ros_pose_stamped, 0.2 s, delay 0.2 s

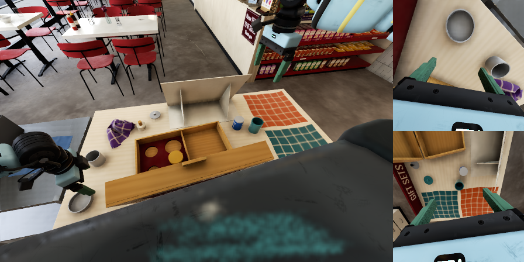R 501 -408 356, 0 1 -100, 100 1 0, 110. L 401 297 107, 1 0 -100, 96 27 1, 100. Base. Head -17 52. Camera 106 -22 621, 59 -18 -78, -30 -96 0
right_pose: {position: {x: 0.5010, y: -0.4082, z: 0.3555}, orientation: {x: -0.703, y: -0.711, z: -0.004, w: 0.005}}
right_gripper: {position: 0.1100}
left_pose: {position: {x: 0.4006, y: 0.2973, z: 0.1069}, orientation: {x: 0.603, y: 0.797, z: 0.002, w: 0.006}}
left_gripper: {position: 0.1002}
base: {forward: 0.0000, left: 0.0000, turn_left: 0.000}
head: {pan: -0.301, tilt: 0.900}

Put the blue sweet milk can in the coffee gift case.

right_pose: {position: {x: 0.5010, y: -0.4082, z: 0.3556}, orientation: {x: -0.703, y: -0.711, z: -0.004, w: 0.005}}
left_pose: {position: {x: 0.3712, y: 0.3600, z: 0.0860}, orientation: {x: 0.603, y: 0.797, z: 0.006, w: 0.005}}
base: {forward: 0.0000, left: 0.0001, turn_left: 0.000}
head: {pan: -0.302, tilt: 0.899}
